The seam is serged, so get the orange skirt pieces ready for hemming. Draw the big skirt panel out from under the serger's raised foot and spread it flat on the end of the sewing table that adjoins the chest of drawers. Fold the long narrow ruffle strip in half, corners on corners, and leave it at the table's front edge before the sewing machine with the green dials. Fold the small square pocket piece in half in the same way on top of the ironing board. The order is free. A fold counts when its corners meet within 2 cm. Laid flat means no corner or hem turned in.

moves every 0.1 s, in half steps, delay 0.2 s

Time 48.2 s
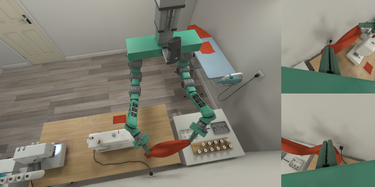C562 R508740255553540425419498442002e479748393 L579740275441540429423500564002e605749409

R479580568500502508500e500562572 L479578568504504496500e492544536
R478578569500504508500 L478582569
R478578572500504508500 L478576569503504497500
R478578569500504508500 L477580571503504497500
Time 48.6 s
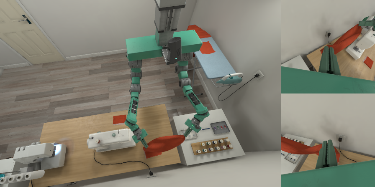C562 R505753265550543425419494442002e479756402 L576753285441543431424500565002e603758418

R477580571500504508500 L477578568504504498500
R478578569500504508500 L478578566504504498500
R478576569500504508500 L478576566503504497500
R478578569500504508500 L477576568503504497500
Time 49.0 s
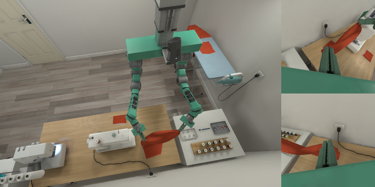C562 R500771281545546423417489445002e479768422 L571770300440546434426500567002e601767434

R478578569500502508500 L477578568503504497500
R478578572500502508500 L478578569506506497500
R478576569500502508500 L477576568
R477578571500502508500 L477574568503504497500
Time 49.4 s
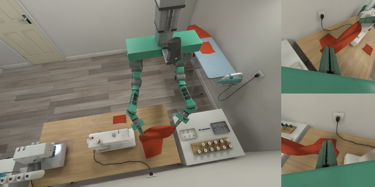C562 R496784293541548423417484446002e480772434 L567783311440548436427500568002e599772445

R477576571500502508500 L477578571503504497500
R477576573500502508500 L477576571503504497500
R478574572 L478576569503504497500
R478576572502500507500 L478574569503504497500
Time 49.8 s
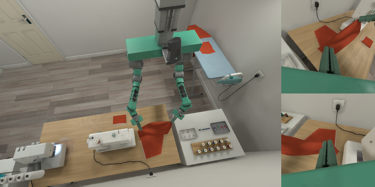C562 R491800308537551422417479447002e482775452 L562800326439551439429500571002e598776461

R478576572502500507500 L477574571504506498500
R478574572502500507500 L475574572504504498500
R480576576502500507500 L477574571503504497500
R481574575 L477574573503504497500
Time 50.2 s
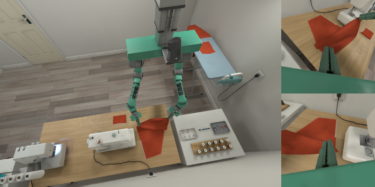C562 R487815322534553423418476448002e486774465 L558814340438553442431500573002e598777473

R483574576502500504500 L475572572503504497500
R487570574504502501500 L477570573503504497500
R488566573506504500500 L478566569503504497500
R489562569507506495500 L479562565
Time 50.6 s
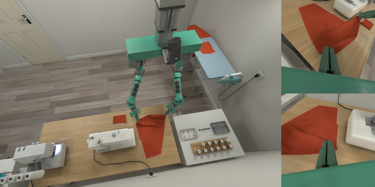C562 R483829337532555423419474447002e490773475 L553828354438555444433500574002e600776483

R489554560508510488500 L482554556501502499500
R489546552509514481500 L484546550501502499500
R489536542509516481500 L486534539
R492528530506514484500 L489526530500502500500
